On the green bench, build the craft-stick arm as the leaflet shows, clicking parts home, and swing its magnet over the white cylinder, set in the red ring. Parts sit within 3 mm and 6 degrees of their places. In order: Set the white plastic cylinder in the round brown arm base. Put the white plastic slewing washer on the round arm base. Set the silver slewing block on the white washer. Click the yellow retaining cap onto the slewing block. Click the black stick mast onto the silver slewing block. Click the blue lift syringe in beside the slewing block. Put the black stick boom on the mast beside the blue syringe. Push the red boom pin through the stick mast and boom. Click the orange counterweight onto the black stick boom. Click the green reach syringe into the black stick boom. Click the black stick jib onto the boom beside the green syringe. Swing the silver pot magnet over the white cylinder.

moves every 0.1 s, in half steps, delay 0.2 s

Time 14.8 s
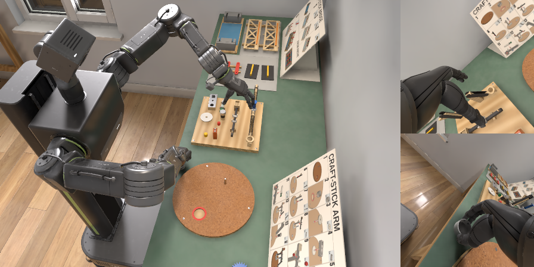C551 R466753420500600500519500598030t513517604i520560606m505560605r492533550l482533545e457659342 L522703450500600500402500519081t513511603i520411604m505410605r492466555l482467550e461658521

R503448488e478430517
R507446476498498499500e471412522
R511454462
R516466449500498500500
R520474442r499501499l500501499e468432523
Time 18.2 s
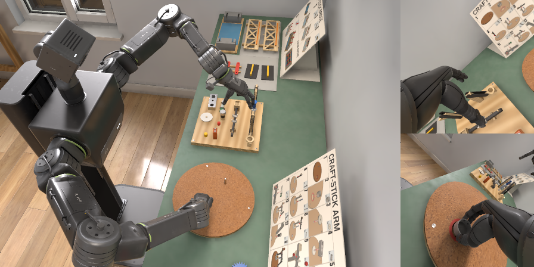C551 R485749367499600500515500599030t514517604i520560606m505559605r491536547l482535543e433666308 L522703450500600500402500519081t513511603i520411604m505410605r492466555l482467550e461658521

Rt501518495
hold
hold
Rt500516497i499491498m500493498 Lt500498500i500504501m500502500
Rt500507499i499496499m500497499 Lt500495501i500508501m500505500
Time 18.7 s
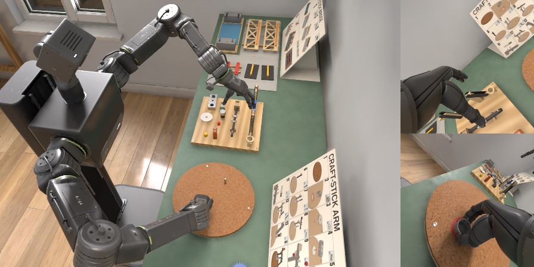C551 R485751367499600500515500599030t514517604i520560606m505559605r491536547l482535543e433668307 L522703450500600500402500519081t513511603i520411604m505410605r492466555l482467550e461658521

Rt500499500i500501500m500501500
Lt500493501i500505500m500505500
Rt501499500i500502500m500502500 Lm500505500
Rt501498500i500502500m500502500 Lt500497501m500501500
Rt500496500i500505500m500505500 Lt500486501i500507501m500507500r500500499l500500499
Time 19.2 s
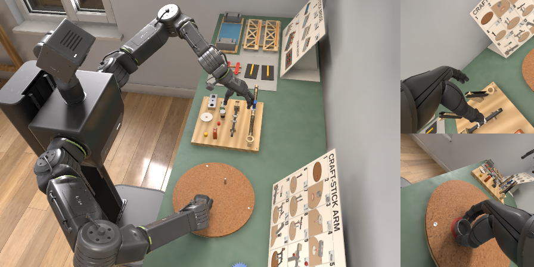C551 R485751367499600500515500599034t513515604i520561606m505561605r491536547l482535543e433668307 L522703450500600500402500519072t513503605i520420605m505417605r492466555l482467550e461658521

Rt500494500i500507500m500507500r500498502l500499501 Lt500499500i500501500m500501500r499500500l501500500
Rt499496500r500498505l501498504 Lt500489501i500506501m500506500r500500499l500500499
Rr500499504l500499503 Lt500506499i500497499m500499500r500500501l500500501
Rr500500503l501499505 L497500501
R499488502r500500502 L489510507500508500500
